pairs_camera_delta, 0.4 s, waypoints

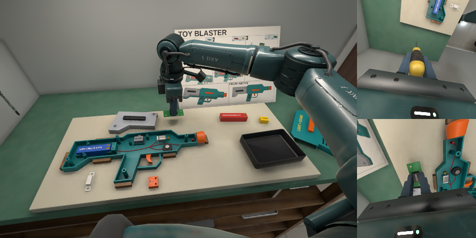R -18 -32 590, 0 73 68, 12 67 -73, 17. L -443 -126 366, 0 73 69, 12 68 -72, 29. Base. Head -19 43. Camera 458, 0 -73 -68

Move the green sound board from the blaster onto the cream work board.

R: position x=+0 y=+19 z=+17 rotation rx=+0.1 ry=+0.0 rz=+0.0 grip=-17 | L: position x=+0 y=+0 z=+0 grip=-28 | base forward=+0 left=+0 turn_left=+0.0
